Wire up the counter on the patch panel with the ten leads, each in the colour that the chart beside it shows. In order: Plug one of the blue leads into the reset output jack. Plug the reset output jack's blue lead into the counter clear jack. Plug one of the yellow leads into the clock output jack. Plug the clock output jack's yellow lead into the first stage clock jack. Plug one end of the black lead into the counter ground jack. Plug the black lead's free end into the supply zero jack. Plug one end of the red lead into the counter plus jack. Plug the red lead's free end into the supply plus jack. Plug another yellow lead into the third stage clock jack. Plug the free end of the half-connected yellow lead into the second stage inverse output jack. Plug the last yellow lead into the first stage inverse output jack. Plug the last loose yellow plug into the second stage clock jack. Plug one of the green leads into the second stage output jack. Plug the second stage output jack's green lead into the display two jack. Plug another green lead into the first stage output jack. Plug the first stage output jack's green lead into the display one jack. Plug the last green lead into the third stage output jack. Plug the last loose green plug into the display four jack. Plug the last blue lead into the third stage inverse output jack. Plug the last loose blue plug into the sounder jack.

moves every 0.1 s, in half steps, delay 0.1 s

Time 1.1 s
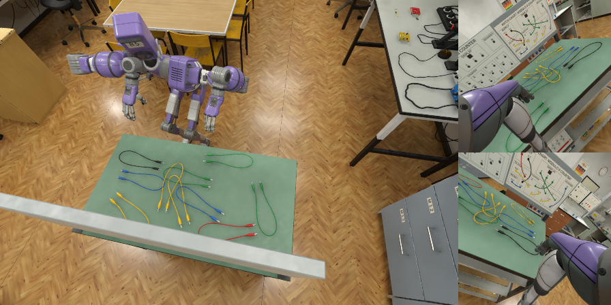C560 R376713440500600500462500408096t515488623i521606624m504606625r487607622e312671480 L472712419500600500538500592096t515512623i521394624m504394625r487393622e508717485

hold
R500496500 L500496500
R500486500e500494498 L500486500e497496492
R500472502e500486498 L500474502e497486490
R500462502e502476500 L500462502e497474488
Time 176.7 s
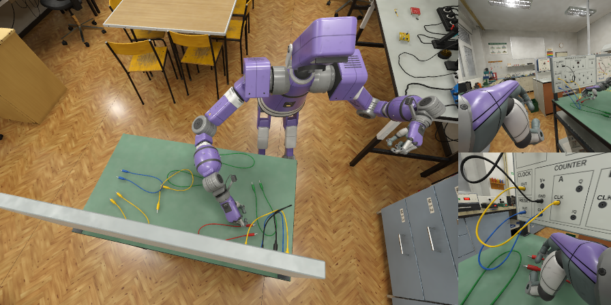C560 R509746307557582494511485402010t518529606i518565608m507543574r490540566e464713406 L655697362438576478520542589010t518471606i517435608m506457574r490460566e675726441

R508528476
R504526488
R500520496
R500518498t499502500i500497500
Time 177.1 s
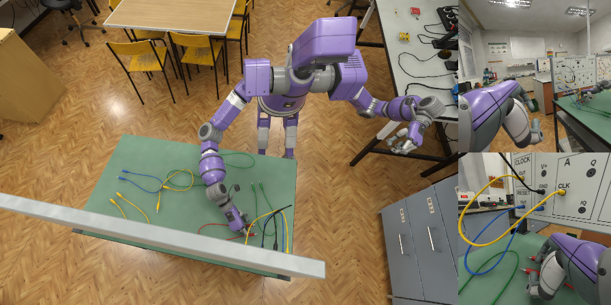C560 R512752301557582494511486402010t518529606i518565608m507543574r490540566e470716400 L655697362438576478520542589010t518471606i517435608m506457574r490460566e675726441

R498514500t500505500i501495500
R498510500
R500506500i500495500
R500504500t500502500i500495500
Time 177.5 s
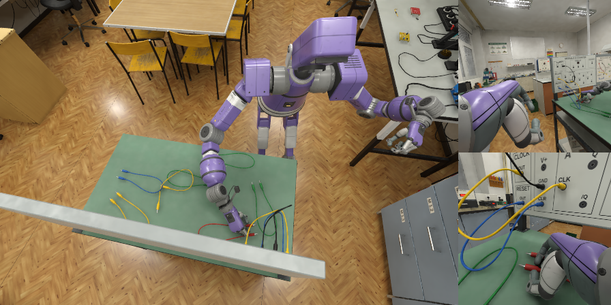C560 R512755300557582494511485402003t518533607i518560608m507543574r490540566e471717400 L655697362438576478520542589010t518471606i517435608m506457574r490460566e675726441

R500504500i500495500
R500504500t499502500i500497500
R500506500t500501498i501497498
Rt501508496i502491495m500500497r500501498
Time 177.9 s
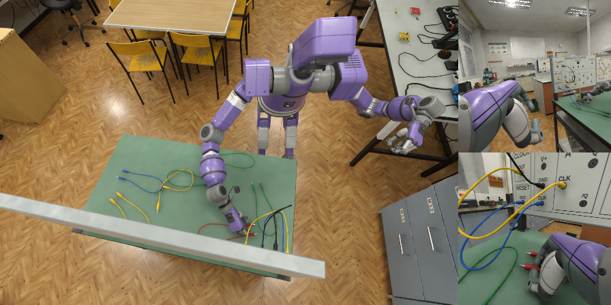C560 R512755300557582494511485402000t518535607i518557608m507543574r490540566e471717400 L655697362438575478520542589010t518471606i517435608m506457574r490460566e675726441

R500500502t501514492i503486491r500500497
R500490502t501515492i503485491m500500497
Rt501514493i503486492m500500497r500500497
Rt500509496i502491495m500500497r500500497
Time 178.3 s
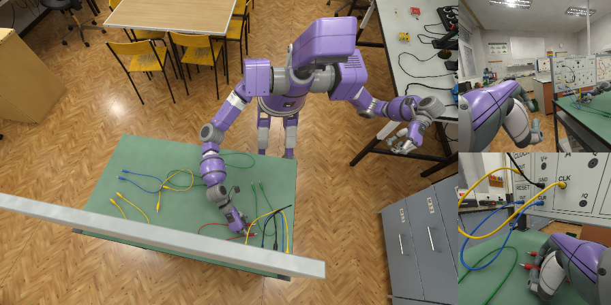C560 R512755301557582494511486402000t519535606i519556608m507544572r490540563e471717400 L655697362438575478520542589010t518471606i517435608m506457574r490460566e675726441

R500498500t500507497i502493496m500500497
Rm500500497r500501497
Rm500500497
Rm500500497r500501497
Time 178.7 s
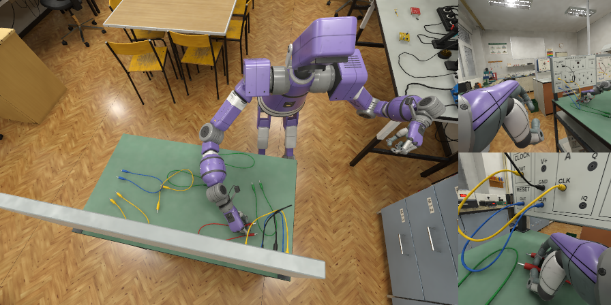C560 R512754301557582494511485402000t518535606i520556609m507544568r490541560e471717400 L655697362438575478520542589010t518471606i517435608m506457574r490460566e675726441

Rt500508496i500492495m500500497
R500490500t501511494i501489493r500501498
R500476500502502498500m500501498
R500462500t501512494i503488493r500501499
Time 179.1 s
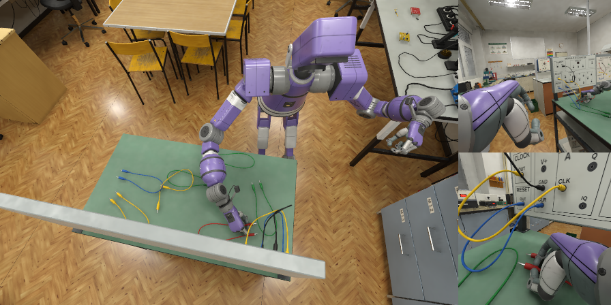C560 R512753301557582494511485402000t518535606i519556608m507544564r490542557e471717400 L655697362438576478520542589010t518471606i517435608m506457574r490460566e675726441

R500456500r500501499
R500468500
hold
hold
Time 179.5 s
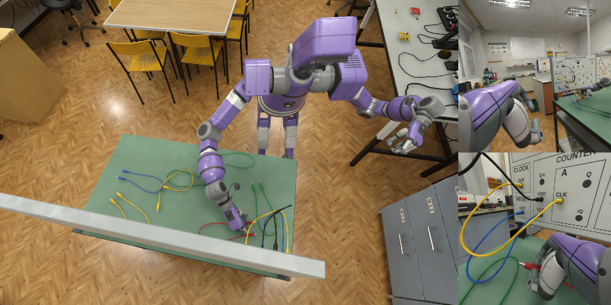C560 R512746301557582494510486401000t518535607i518556609m507545563r490543556e468714400 L655697362438575478520542589010t518471606i517435608m506457574r490460566e675726441

hold
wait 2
R504494510502502498500
R508488522
R513480538504504498500e470486530
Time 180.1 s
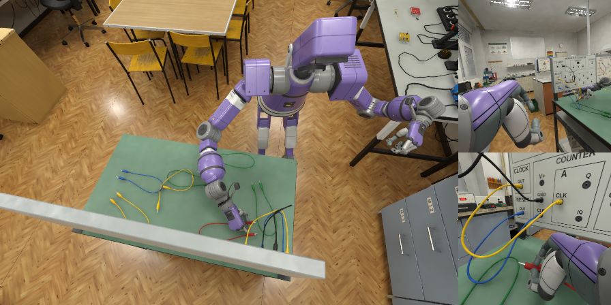C560 R512745301558581495509487401000t518535607i518556609m507545563r490543556e468714401 L655697362438576478520542589010t518471606i517435608m506457574r490460566e675726441

R517472552506508494500
R523460566510514492500t501513493i503487492
R527446572514520488500i503488492
R531432572522532480500i503487492
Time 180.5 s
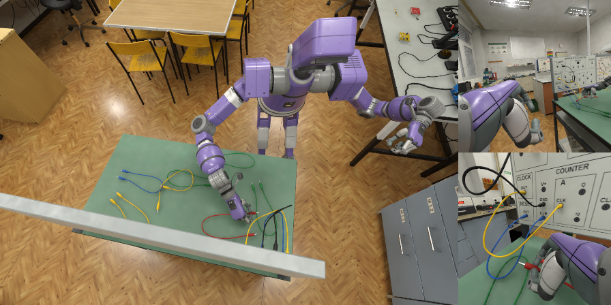C560 R516739312560580494502491400000t518535607i519556609m507545563r490543556e460710409 L655697362438575478520542589010t518471606i517435608m506457574r490460566e675726441

R531422562530542474500t501516491i503485490
R525422538534548470500t502518489i504483488
R516432510534550470500t502520487i504481486
R510444486534550470500t503522485i505479484
